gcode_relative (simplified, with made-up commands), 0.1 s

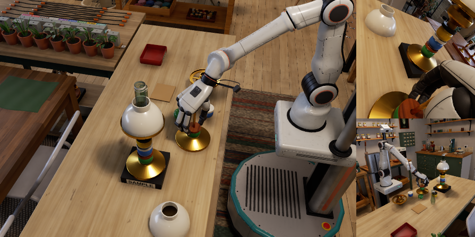R 543 193 80, 0 0 -100, 68 73 0, 50, tips 21 29 177, 34 101 178, 8 100 178, -14 60 79, -31 59 72. Base. Camera 459 1119 1052, 11 -70 -71, -98 -18 2

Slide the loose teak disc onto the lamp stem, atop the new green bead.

G91 G1 X0.0 Y0.0 Z0.0 A0.0 B0.0 C0.0 S56.4
M100 (thumb) -0.4 -2.3 0.0
M100 (index) 0.0 3.2 -0.1
M100 (middle) 0.0 3.0 0.0
M100 (ring) 0.1 -0.7 1.2
M100 (little) -0.3 -0.5 1.0
